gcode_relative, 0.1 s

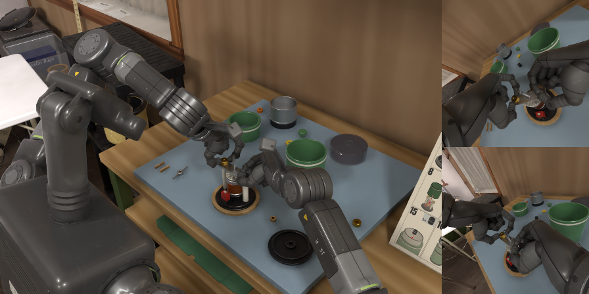R 432 -19 105, -37 73 -57, 89 46 1, 0, tips 19 40 105, 19 53 105, 7 44 65, -10 42 59, -22 40 53. L 435 34 110, 0 0 -100, -95 -30 0, 0, tips 7 -38 106, 28 -58 108, 7 -44 70, -10 -41 63, -21 -40 56. Base. Camera -84 -587 745, 52 62 -59, 74 -67 -6

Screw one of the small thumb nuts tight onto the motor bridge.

T1 G91 G1 X0.0 Y0.0 Z0.0 A0.0 B0.0 C0.0 S0.4
T2 G91 G1 X0.0 Y0.0 Z0.0 A0.0 B0.0 C0.0 S3.5
T2 M100 (thumb) 0.1 1.3 0.1
T2 M100 (index) -0.3 -1.5 0.2
